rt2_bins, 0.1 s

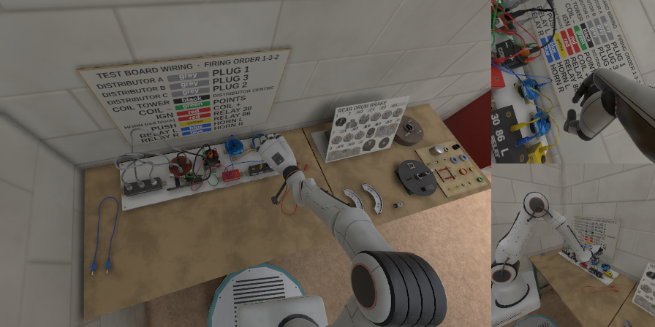R 761 21 187, 73 -10 -67, 55 68 49, 8, tips 24 46 154, 25 88 157, 9 62 105, -14 57 94, -31 55 85. Base. Camera 300 244 989, 42 -14 -89, -9 -99 11

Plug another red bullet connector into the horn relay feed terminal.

0 127 118 126 140 129 108 241 128 128 128 128 128 128 128 128 128 128 128 128 128 128 128 128 128 128
